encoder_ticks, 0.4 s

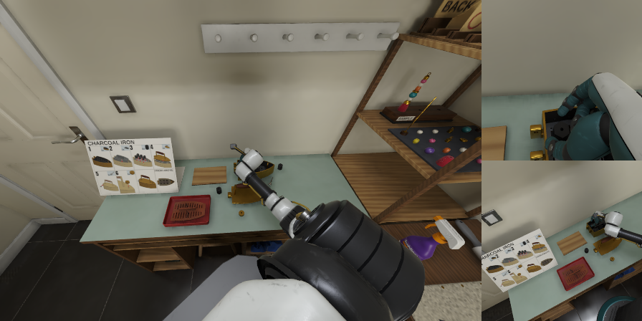R joints 9 26 82 -2 -50 79, 529 -471 111, 46 17 -87, 44 -90 5, 18, tips 15 24 124, 15 71 125, 6 43 74, -10 40 64, -22 40 58. Torso joints 458. Base. Camera 52 -58 762, 53 -46 -72, -66 -75 0
2145,2346,2982,2021,1474,2952,18,15,24,124,15,71,125,6,43,74,-10,40,64,-22,40,58,458,0,0,2048

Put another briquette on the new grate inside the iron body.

2092,2356,3082,2371,1525,2403,18,16,24,124,15,70,125,6,43,74,-10,40,66,-21,40,59,458,0,0,2048
